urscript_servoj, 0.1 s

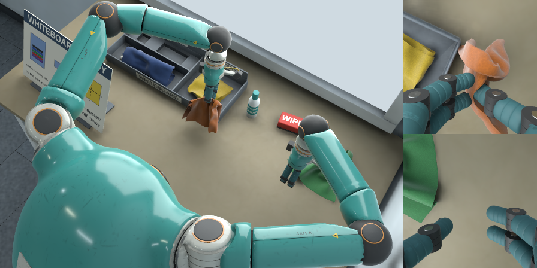R joints 97 81 -72 114 95 -84 -125, 464 -269 130, -1 -1 -100, -100 0 1, 34, tips 0 -26 146, 12 25 147, -12 25 147. L joints 120 49 -89 88 -72 84 -92, 516 75 163, -9 0 -100, -90 -42 8, 0, tips 0 12 145, 12 -3 146, -12 -4 146. Torso joints 407. Base. Camera -176 -375 1264, 44 30 -85, 60 -80 3
servoj([1.6987, 1.4201, -1.2524, 1.9834, 1.6585, -1.4732, -2.1831]) # right
rq_move(186) # right
set_thumb([0.000, -0.026, 0.146]) # right
set_index([0.012, 0.025, 0.147]) # right
set_middle([-0.012, 0.025, 0.147]) # right
servoj([2.1020, 0.8472, -1.5471, 1.5372, -1.2530, 1.4655, -1.6015]) # left
rq_move(255) # left
set_thumb([0.000, 0.012, 0.145]) # left
set_index([0.012, -0.003, 0.146]) # left
set_middle([-0.012, -0.004, 0.146]) # left
set_torso([0.407])
set_base([0.000, 0.000, 0.0000])

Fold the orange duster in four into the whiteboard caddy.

set_index([0.012, 0.025, 0.146]) # right
servoj([2.1223, 0.8211, -1.5514, 1.5828, -1.2472, 1.4414, -1.3906]) # left
set_thumb([0.000, -0.013, 0.131]) # left
set_index([0.012, 0.016, 0.136]) # left
set_middle([-0.012, 0.015, 0.136]) # left
